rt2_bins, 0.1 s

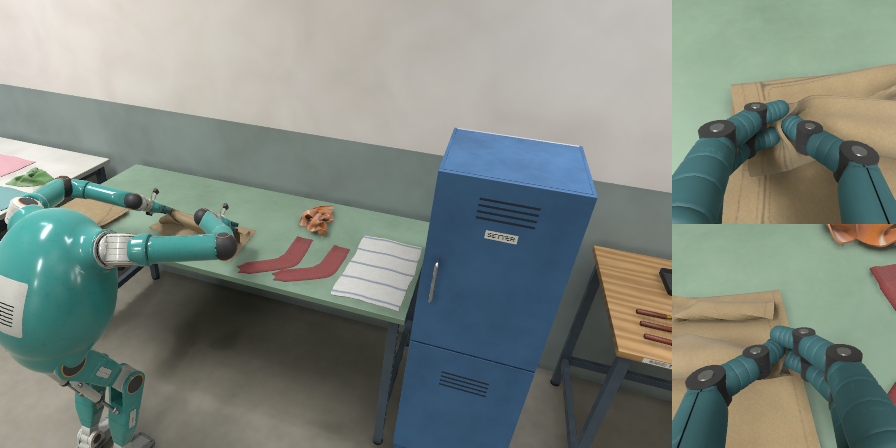R 620 -281 921, 80 -1 -60, -2 -100 0, 0, tips 0 -7 144, 12 -3 145, -12 3 146. L 652 117 878, 81 1 -59, 1 -100 -1, 0, tips 0 6 144, 12 -4 147, -12 -10 142. Base. Camera -878 -1402 2030, 79 34 -51, 42 -91 5

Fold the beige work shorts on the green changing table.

0 124 128 122 128 127 128 255 128 128 128 128 128 128 128 128 128 127 128 125 128 124 128 255 128 128 128 128 128 128 128 128 128 128 128 128
